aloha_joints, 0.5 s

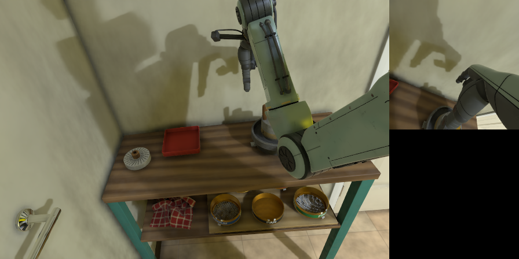R joints 35 29 114 -18 -108 19, 536 -367 275, 0 1 -100, 43 -90 0, 82, tips 20 -13 147, 20 125 148, 8 52 92, -14 48 81. Torso joints 723. Base. Camera 190 276 647, 55 -56 -62, -78 -61 -14
[0.603, 0.498, 1.984, -0.317, -1.890, 0.330, 0.72, 0.020, -0.013, 0.147, 0.020, 0.125, 0.148, 0.008, 0.052, 0.092, -0.014, 0.048, 0.081, 0.723, 0.000, 0.000, 0.000]

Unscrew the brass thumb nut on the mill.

[0.608, 0.469, 1.999, -0.373, -1.897, 0.396, 0.59, 0.020, -0.004, 0.149, 0.020, 0.109, 0.150, 0.008, 0.052, 0.090, -0.014, 0.048, 0.080, 0.723, 0.000, 0.000, 0.000]
